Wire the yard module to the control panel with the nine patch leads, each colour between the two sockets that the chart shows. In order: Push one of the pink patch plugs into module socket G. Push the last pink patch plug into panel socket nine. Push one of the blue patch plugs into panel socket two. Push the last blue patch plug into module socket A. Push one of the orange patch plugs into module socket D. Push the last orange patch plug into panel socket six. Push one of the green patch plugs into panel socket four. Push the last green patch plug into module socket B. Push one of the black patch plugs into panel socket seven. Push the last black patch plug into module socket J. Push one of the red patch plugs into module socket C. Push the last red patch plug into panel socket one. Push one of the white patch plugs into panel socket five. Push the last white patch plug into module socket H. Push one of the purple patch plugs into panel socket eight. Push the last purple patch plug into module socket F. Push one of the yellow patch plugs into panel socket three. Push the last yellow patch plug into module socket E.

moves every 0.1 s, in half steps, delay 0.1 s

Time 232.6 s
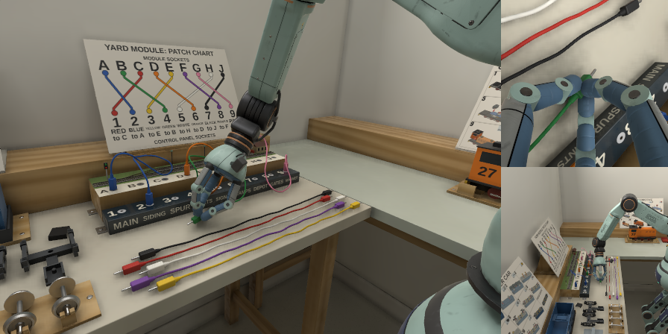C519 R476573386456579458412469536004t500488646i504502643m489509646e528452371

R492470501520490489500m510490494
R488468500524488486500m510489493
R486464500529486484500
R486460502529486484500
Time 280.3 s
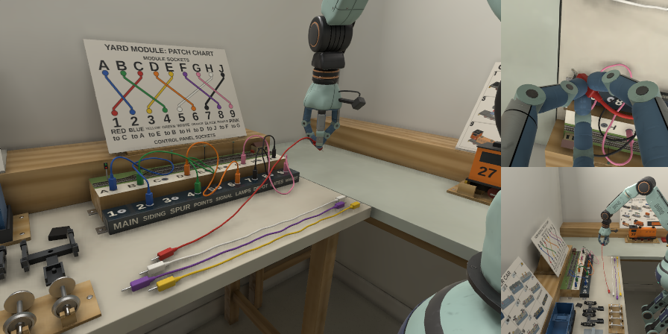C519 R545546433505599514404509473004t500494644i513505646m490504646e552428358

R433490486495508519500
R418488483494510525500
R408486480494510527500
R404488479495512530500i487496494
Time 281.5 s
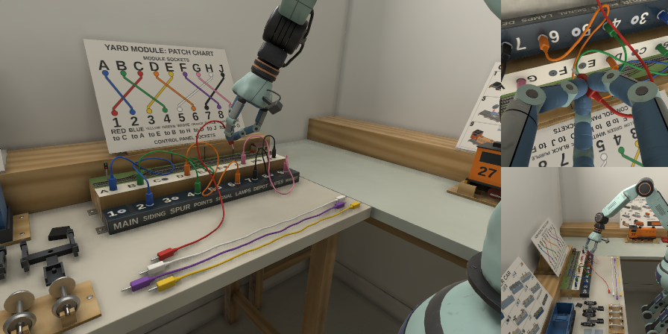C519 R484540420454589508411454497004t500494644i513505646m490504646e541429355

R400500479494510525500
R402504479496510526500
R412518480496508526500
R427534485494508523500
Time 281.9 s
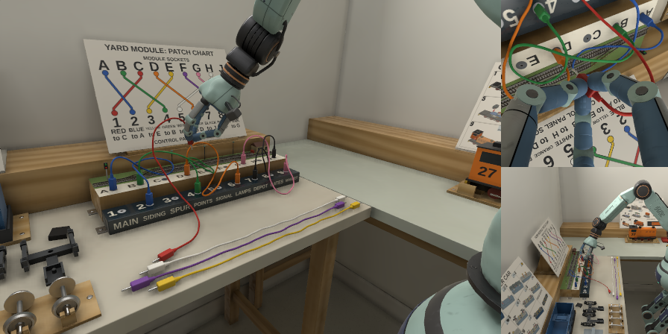C519 R463541415440579508421439505004t500495644i513505646m490504646e534433356

R455552493497508520500
R480562497498506516500
R496556499
R500542500
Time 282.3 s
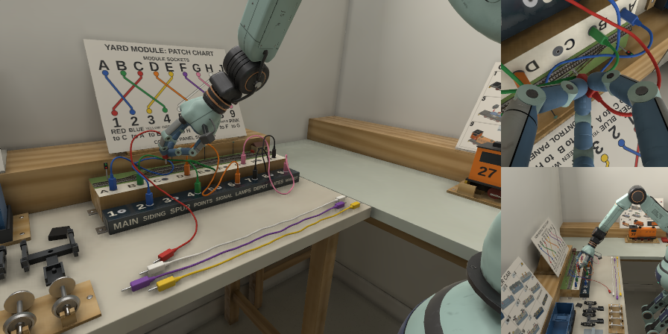C519 R454551413431572509429431510004t500495644i513505646m490504646e529439361

R500522500
hold
R500500500
hold
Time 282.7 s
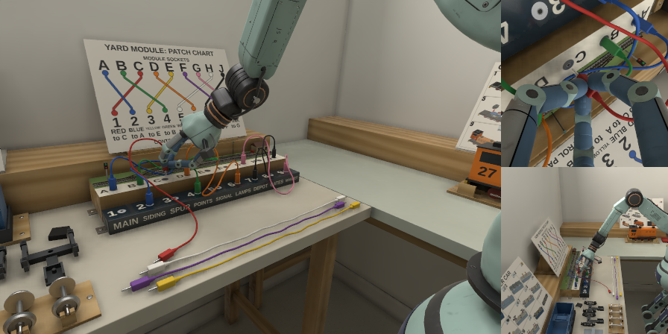C519 R454556413430571509430430511004t500495644i513505646m490504646e528443363

hold
R500504500
R500510498
R500512500
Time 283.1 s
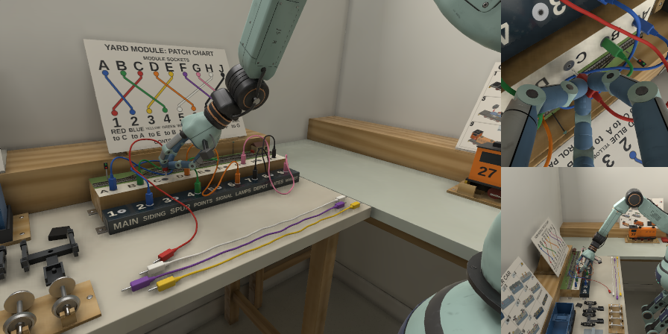C519 R454557413430571509430430511004t500495644i513505646m490504646e527443364

R498510502
R497506504
R495504505
R495506505
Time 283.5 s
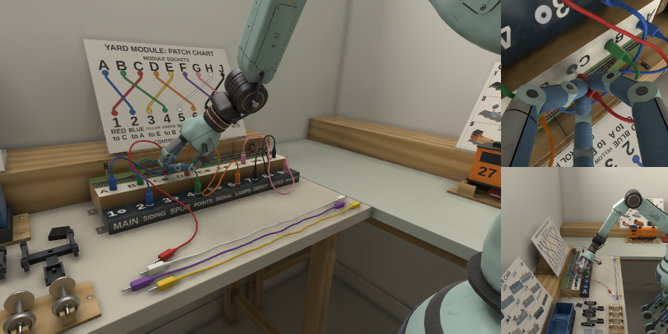C519 R453559413430571509430430511004t500495644i513505646m490504646e527444364

R498506502
R498506500
R500508500
R500510500
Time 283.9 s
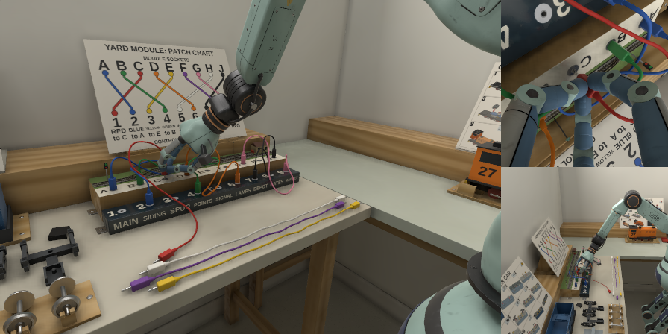C519 R453560414430571509430430511004t500495644i513505646m490504646e526445365

R500512500
R500512500
hold
hold
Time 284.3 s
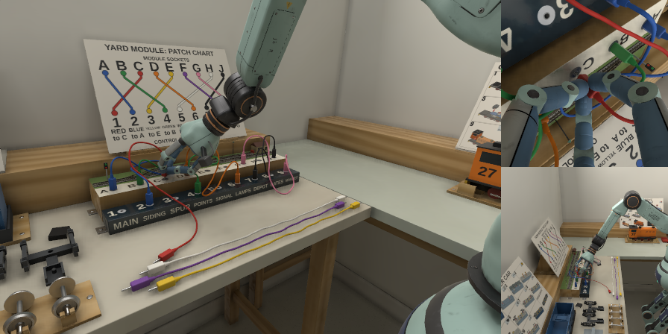C519 R453561414430571509430430511003t500496644i512506646m490505646e526446365

hold
hold
R500502500i488495494m512494494
R500500498499500496500t500497501i493498497m506498497
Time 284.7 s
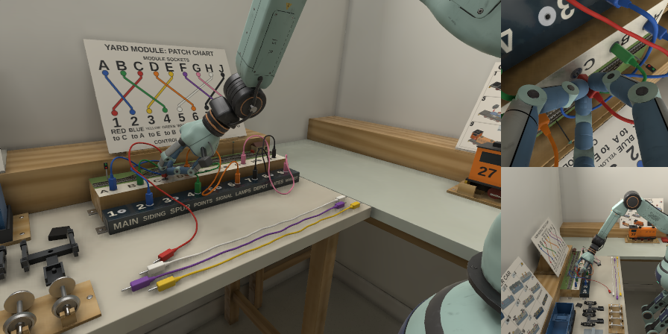C519 R453561414430571509429430511003t500496644i512506646m490505646e526446366

R498496498496500485500t500490502i500502499m499502499
R494492499496500473500t500488502i502503500m496504500
R492488501497500469500t500488502i502504500m496504500
R491486503495500467500t500492502i502503501m497504501
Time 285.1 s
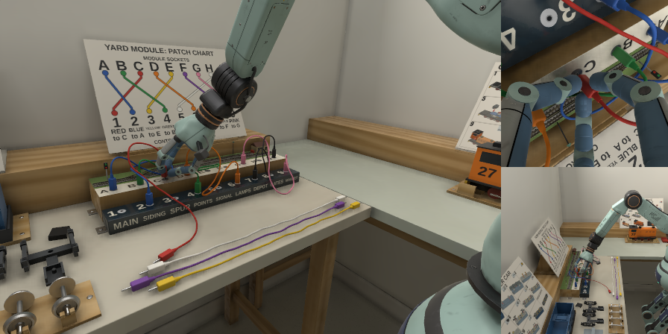C519 R452560413441581507420441512014t500486646i514507646m487507646e525445363

R490488502495500467500t500498501i501501501m499502501
R492490501495500465500t500501500
R492490501495502465500m500499500
R493490503497502465500
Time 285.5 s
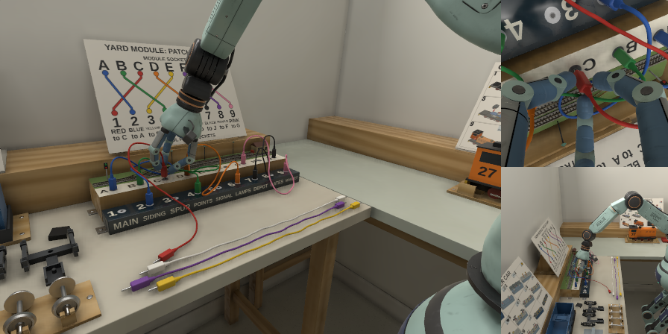C519 R451558414463593504408463513020t500482647i515509647m485509647e521445361

R494490501497500465500
R494490501495500465500t500505500i495497500m505497500
R494494501495500465500
R494498501495500469500t500505500i495497500m505498500
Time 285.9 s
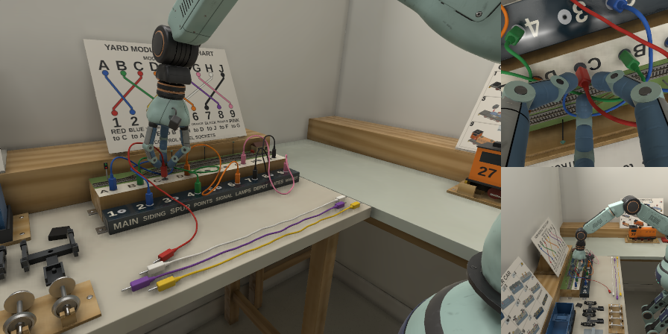C519 R450556414488599501402488514014t500485647i513508647m487507647e514451360

R498500502497500481500t500502499i496498498m504498498
R500502500t500506497i491495495m509495495
R502506498t500502499i496498498m504498498
R500512498t500506498i492495496m508496496
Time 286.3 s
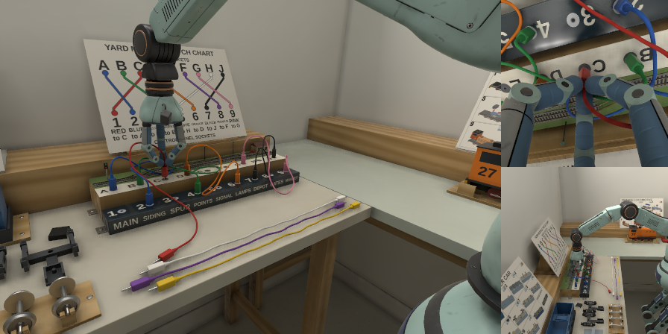C519 R450556414500600499401500514002t500490645i507504645m492504645e509458361

R500516500t500510495i487493492m513493492
R500520500t500511494i486492491m514492491
R500524498t500510495m513493492
R500526498
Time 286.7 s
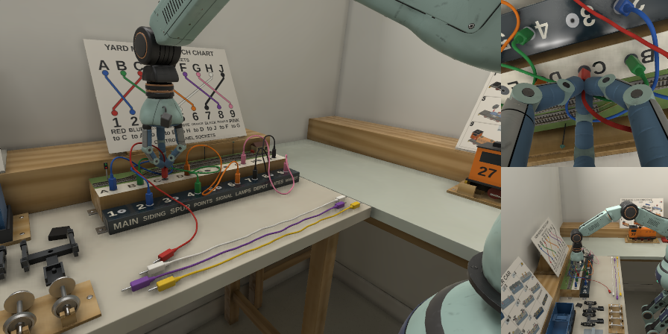C519 R450557414499600500401500514001t500491645i507504645m493504644e509458361

R500524500t500510495
R502522500
hold
hold
R502512498t500508495i488493493m512494493
